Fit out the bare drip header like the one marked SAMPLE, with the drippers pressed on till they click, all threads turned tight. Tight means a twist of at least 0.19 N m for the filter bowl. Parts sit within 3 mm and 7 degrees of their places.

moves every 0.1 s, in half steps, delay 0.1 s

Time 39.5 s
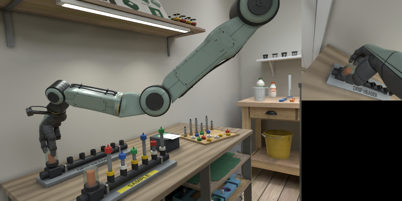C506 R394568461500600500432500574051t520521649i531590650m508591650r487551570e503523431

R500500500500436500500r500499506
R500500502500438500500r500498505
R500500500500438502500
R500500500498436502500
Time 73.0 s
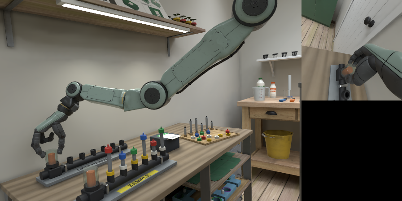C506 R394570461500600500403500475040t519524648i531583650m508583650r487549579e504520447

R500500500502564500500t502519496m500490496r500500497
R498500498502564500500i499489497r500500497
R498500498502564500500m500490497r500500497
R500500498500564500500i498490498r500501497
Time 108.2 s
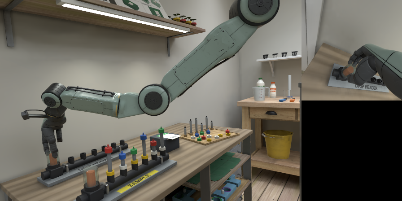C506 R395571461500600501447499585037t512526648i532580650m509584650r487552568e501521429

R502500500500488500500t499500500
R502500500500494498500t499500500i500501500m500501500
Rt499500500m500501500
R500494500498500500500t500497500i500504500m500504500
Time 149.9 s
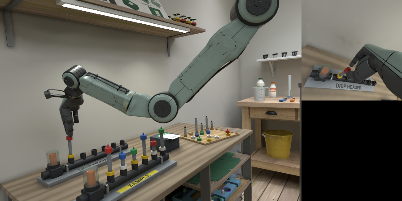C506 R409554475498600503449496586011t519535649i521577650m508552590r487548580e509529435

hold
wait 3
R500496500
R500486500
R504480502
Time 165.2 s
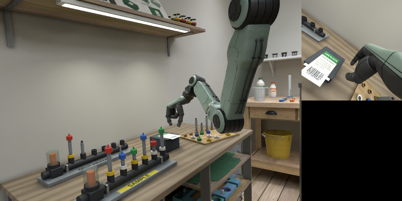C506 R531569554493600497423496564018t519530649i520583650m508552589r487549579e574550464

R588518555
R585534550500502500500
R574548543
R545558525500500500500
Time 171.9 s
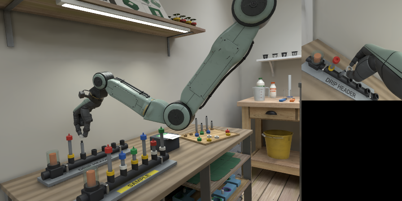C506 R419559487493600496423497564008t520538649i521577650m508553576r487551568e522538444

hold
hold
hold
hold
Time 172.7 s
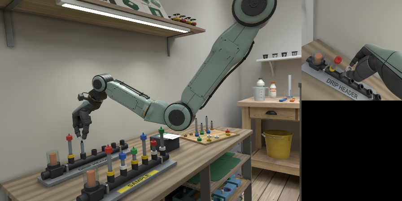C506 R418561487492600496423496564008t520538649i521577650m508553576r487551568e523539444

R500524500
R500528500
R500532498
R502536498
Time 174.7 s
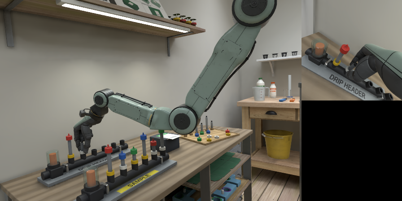C506 R419577486492600496423496564012t521536649i520579650m508554575r487552567e527542442

R520458514t499495500m500498508r500497507
R547458532500496500500i499501500m500498509r500497508
R573468547500494498500m500498506r500499507
R586480554500494498500m500499504r500500505
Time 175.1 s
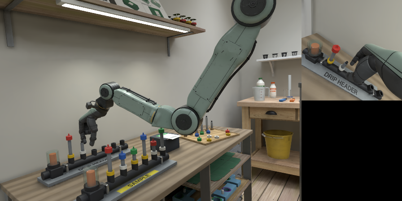C506 R426569491492600496422496563018t520531649i520583650m508552584r487549575e529543444

R588486557500494498500m500500503r500500503
R586490556500494498500r500500502
R586490556500494498500m500501502
R588490557502494498500m499501502
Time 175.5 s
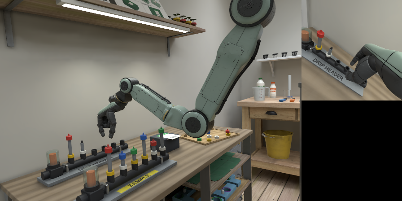C506 R445565504492600496419496559018t520530649i520583651m508551587r487549579e540547448

R588488557502494498500
R588490557500494498500
R586490556500494498500
R586490556500496498500m500500501
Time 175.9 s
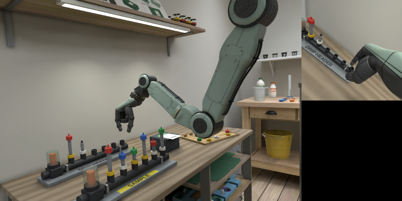C506 R465563517493600497417496555018t520530649i520583651m508552589r487549579e549549452

R586488556500496498500
R586488556502494498500
R586488558502494498500
R586490556500494496500
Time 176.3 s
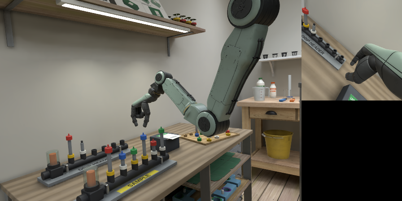C506 R484560529493600498414495551018t520530649i520583651m508552589r487549579e556550457

R586490556500494496500
R586490556500494498500
R586492556502494498500
R586500556502496498500
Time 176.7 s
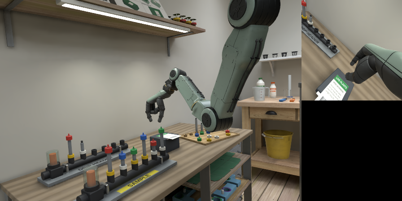C506 R504558542494600498412496547018t520530649i520583651m508552589r487549579e562548464

R586508556500496498500
R586516556500494498500
R584522554502494498500
R584526554502496498500
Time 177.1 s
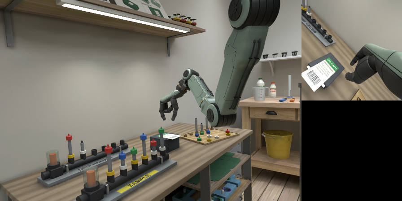C506 R523561555495600499410496543018t520530649i520583651m508552589r487549579e569545472

R583530552502496498500
R582530554502494498500
R582530554502494498500
R582530554502496498500
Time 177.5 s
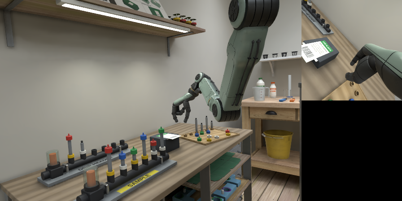C506 R542567567496600500408496539018t520530649i520583651m508552589r487549579e577542478

R583534552502496498500
R579538550502494498500
R573544547
R550548534502498498500
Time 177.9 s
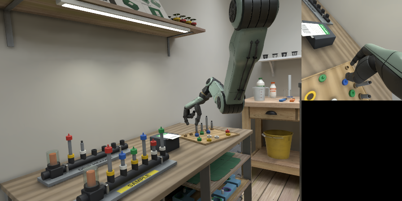C506 R560576578496600500406496535018t520530649i520583651m508552589r487549579e584535487

R526548517502498498500
R507530505
hold
hold
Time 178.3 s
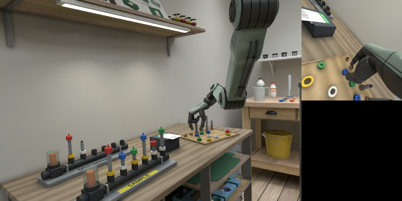C506 R565584582496600501406496534018t520530649i520583651m508552589r487549579e588531491

hold
R500520498
R498538498
R498538498
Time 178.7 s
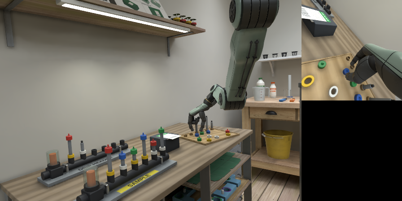C506 R565587582497600501406497534018t520530649i520583651m508552589r487549579e588532490

R500528500
R500516500
hold
R500500500
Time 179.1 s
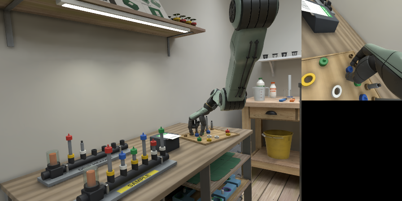C506 R565592582497600501406497534018t520530649i520583651m508552589r487549579e588532490

hold
Rt500502500i501496500
R500500500t500506500i501493500
Ri501493500
Rt500505500i501493500
R500500500t500500499i500498500
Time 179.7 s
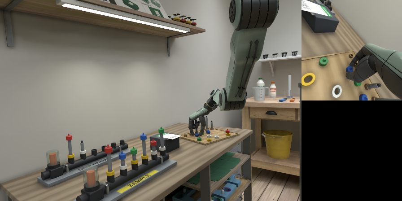C506 R565592582497600501406497534011t520535649i521577651m508552589r487549579e588532490

Rt500505498i500494498m500500499r500500499
Rt500510497i501490496m500500496r500500496
Rt501513497i502487496
R500496500m500500496r500500496
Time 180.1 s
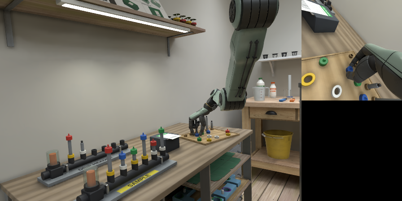C506 R565592582497600501406497534009t519535648i521574650m508552588r487549578e588532490

R500472500i502489497m500500496r500500497
R498444498m500500496r500500497
R487420490m500500496r500501497
R472410481
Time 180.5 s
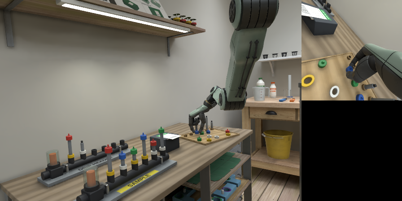C506 R565586582497600501406497534009t519536648i521574650m508552583r487549573e588532490

R447424468500502500500m500500496r500501497
R427448453498506500500
R414470444498506500500m500501497r500501497
R410486441500506500500
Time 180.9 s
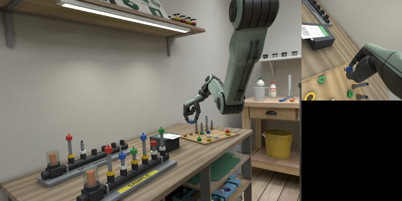C506 R555570575497600502407497537009t519536648i521574650m508552578r487550570e583537485

R408492441498506502500
R408492441498506502500
R410492441500504500500
R410494441500504500500
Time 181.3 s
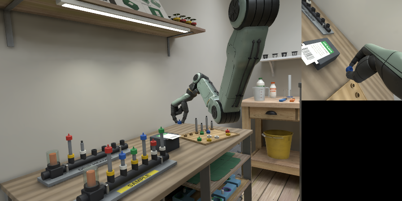C506 R534567562497600502409497541009t519536648i521574650m508553577r487551568e574544475

R410492443498506502500
R410492443498506502500
R410492441500506502500
R410492441500506500500
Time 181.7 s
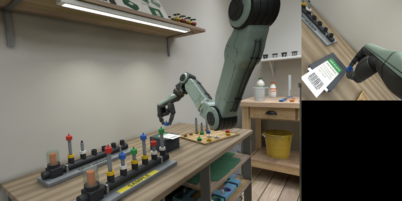C506 R514565549497600502411497545009t519536648i521574650m508553577r487551568e567548466

R410490443500506500500t502513497m500501499r500501500
R408492441500506502500
R410492441500506502500
R410490441500506502500
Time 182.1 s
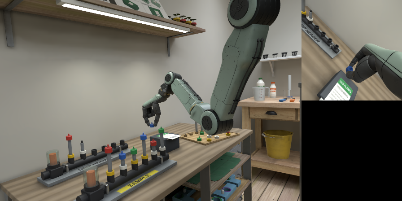C506 R494563536498600502413497549009t520536648i521574650m508554576r487552568e560550459

R410490443500504502500
R410492443500504500500
R410492443500506500500
R412492441500506502500
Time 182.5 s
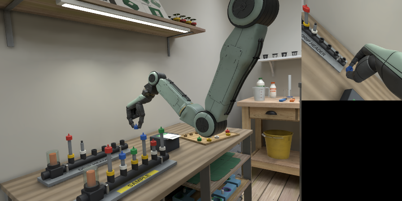C506 R474561523498600502415497553009t520536648i521574650m508554576r487552568e551549454

R412492441500506502500
R410490441500506500500
R410490443500506500500
R410492443500506502500
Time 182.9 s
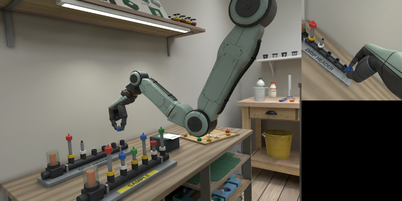C506 R454559510498600502418497557009t520536648i521574650m508554576r487552568e541547451

R410492441500506502500
R410490441500506502500
R412492443502506500500
R416496446502504500500
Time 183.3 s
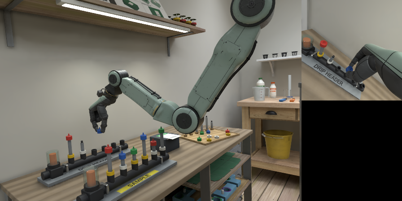C506 R434558497498600502421497561009t520536648i521574650m508554576r487552568e529542447

R431508456500504502500
R453518468
R480514486
hold
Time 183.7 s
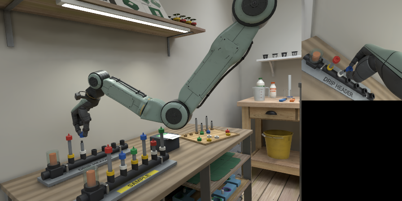C506 R418559487498600502423497564009t520536648i521574650m508554576r487552568e520537443

hold
R500500500
hold
R500504502
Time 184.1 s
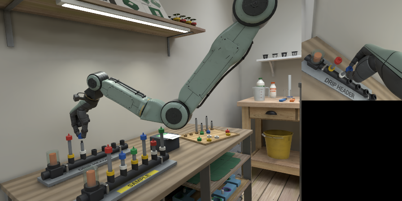C506 R418560486497600502423497564009t520536648i521574650m508554576r487552568e520537443

R502508504
R504514504t503512497
R502516502
R500516500
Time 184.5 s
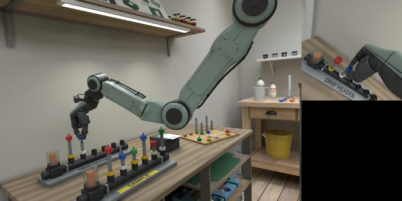C506 R418561487497600502423497564009t520536649i521574650m508554576r487552568e521537443

R500514498
R500512498
R500508500
hold
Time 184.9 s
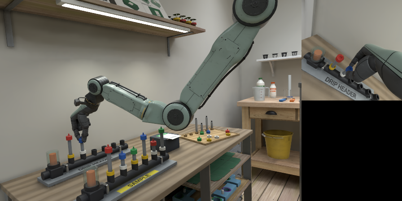C506 R418564487497600502423497564010t521536649i521574650m508554576r487552568e521538443

hold
Rt500509498i501491498
R500502500t500503499i500497499
Rt500499500i500500499
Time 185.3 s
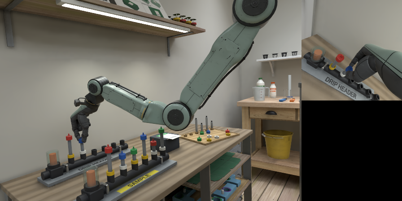C506 R418564487497600502423497564010t521536649i521574650m508554576r487552568e521538443

Ri500501500
Rt500499500
R500498500t500499500i500501500
R500482500t500497500i500502500
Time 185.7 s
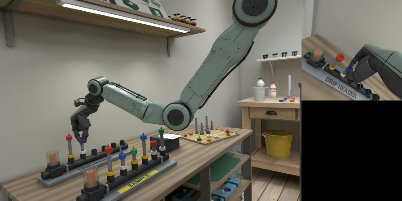C506 R418565487497600502423497564012t521534649i521576650m508554576r487552568e522538443

R500468498t500494500i499506500m500498503r500499503
R500476498t499496500i499505500m500499504r500499506
Rt499499500m500499509r500499506
Rt499501500m500501506r500499506
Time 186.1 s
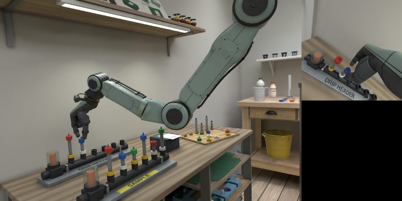C506 R418560486497600502423496564019t521529649i520581650m508553578r487551571e520537443

Rt499501500m500500504r500498505
Rt499502500i500497500m500500506r500498505
Rt499506500i500494500
Rt500509500i501491500
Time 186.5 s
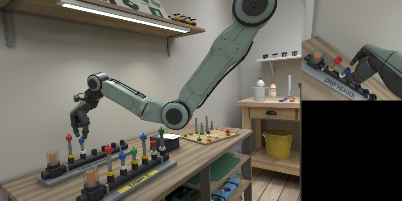C506 R418560486497600502423497564018t520531649i520582650m508553586r487548578e520537443

R500502500t500510500i501494500
Rt500504500i501494500
Rt500504500i500495500
Rt500502499i500496499
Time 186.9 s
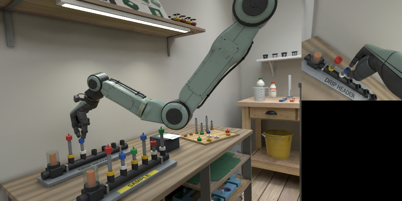C506 R418560486497600502423497564004t520540649i521573650m508553590r487548580e520537443

Rt500507498i501493498m500500498r500501498
R500502500t500501500i500499500m500499500r500501500
R500504500t500502500i500497500m500499500
R500508500t501505498i501494498m500500497r500500497
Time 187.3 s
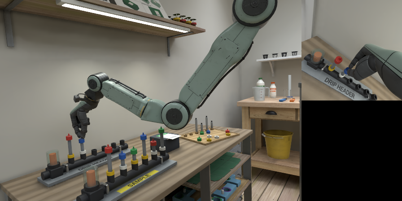C506 R418561486497600502423497564000t520545648i522567649m508553589r487549579e520537443

R502518498t500499500i500502500m500501500r500499501
R504530498t500498501m500500501
R506544497t499497502i499505502r500500502
R504552498t500499500i500500501
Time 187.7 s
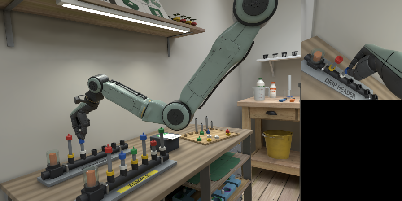C506 R418562486496600503423495564000t520546647i522567649m508553589r487548579e521538442

R502542498t501504499i501494498m500500497r500500497
Rt501504498i501492497m500500496r500500496
Rt501502500i501494498m500500496
R502534500t501503500i501493498m500500496r500500497
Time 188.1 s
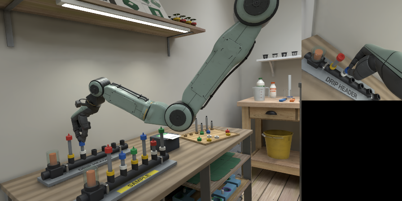C506 R418565486496600503423495564000t519547647i522568650m508552587r487548577e522539442

R502530500t502507499i502490497m500500496r500500497
R500516500t501506498m500500496r500500497
R500500500t501505498i501491497m500500496r500501497
R498498500t501503499i501494498m500500496r500501497
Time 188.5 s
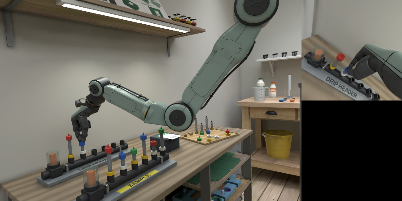C506 R418565486496600502423496564000t520547647i522568650m508553582r487549573e522539442

R500498500t500502500i500496499m500501497r500501497
Rt500501500i500497499m500501500r500501499
Rm500500502r500501501
Rt500501500i500498499r500500502
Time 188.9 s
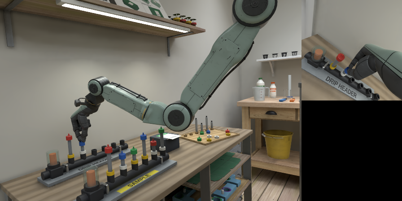C506 R418565486497600502423497564000t519546648i522567650m508553578r487550570e522539442

Rt500501500i500499500r500500501
Rt500501500i500501500m500500498r500500499
Rt500499500
Ri500501500
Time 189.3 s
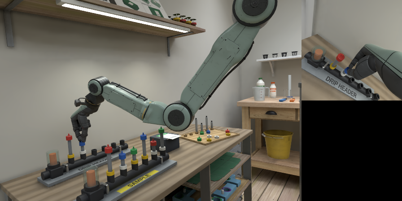C506 R418565486497600502423497564000t519545648i522568650m508553579r487550571e522539442

Rt500499500i500502500
Rt500498500i499503500
Rt500494500i499506500m500500501r500499501
Rt500489500i499509500m500498504r500499505
Rt500490500i499509500m500499508r500499506
